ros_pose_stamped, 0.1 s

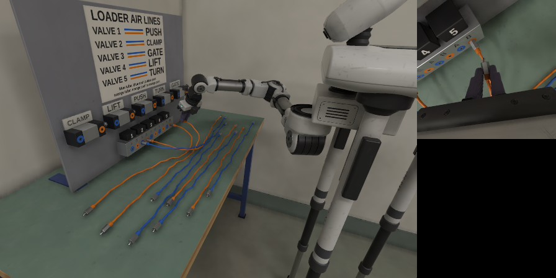R 801 -140 108, 46 -15 -87, -32 -95 0, 14. Base. Camera 276 750 503, 36 -82 -44, -91 -41 2
pose: {position: {x: 0.8012, y: -0.1401, z: 0.1083}, orientation: {x: 0.955, y: -0.157, z: 0.250, w: 0.040}}
gripper: {position: 0.0144}
base: {forward: 0.0000, left: 0.0000, turn_left: 0.000}

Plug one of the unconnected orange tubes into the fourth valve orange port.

pose: {position: {x: 0.8066, y: -0.1087, z: 0.1078}, orientation: {x: 0.965, y: -0.072, z: 0.253, w: 0.018}}
gripper: {position: 0.0000}
base: {forward: 0.0001, left: 0.0000, turn_left: 0.000}
